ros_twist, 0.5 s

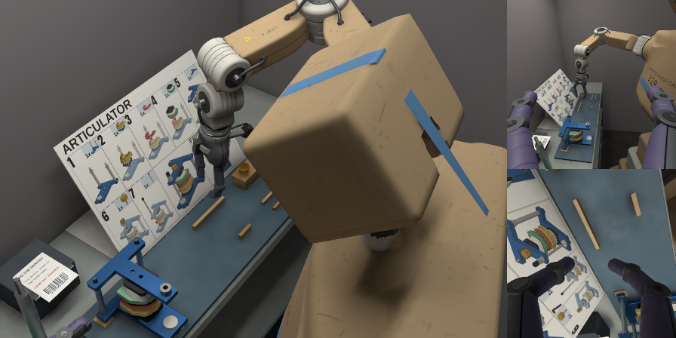R 398 -384 147, 17 -3 -98, -73 67 -15, 39, tips 0 -28 145, 0 28 147. L 358 182 503, -11 -99 -7, -99 12 -2, 126, tips 0 75 146, 0 -74 147. Base. Camera -2 473 1065, 24 -69 -68, -94 -33 1

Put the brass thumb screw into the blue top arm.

right_twist: {linear: {x: -0.038, y: -0.243, z: -0.019}, angular: {x: -0.04, y: 0.29, z: 1.07}}
right_gripper: {position: 0.040}
right_thumb: {thumb_x: 0.000, thumb_y: 0.000, thumb_z: 0.000}
right_index: {index_x: 0.000, index_y: 0.002, index_z: 0.000}
left_twist: {linear: {x: 0.000, y: -0.001, z: 0.000}, angular: {x: 0.00, y: 0.00, z: 0.00}}
left_gripper: {position: 0.126}
left_thumb: {thumb_x: 0.000, thumb_y: 0.000, thumb_z: 0.000}
left_index: {index_x: 0.000, index_y: 0.000, index_z: 0.000}
cmd_vel: {linear: {x: 0.000, y: 0.000}, angular: {z: 0.000}}
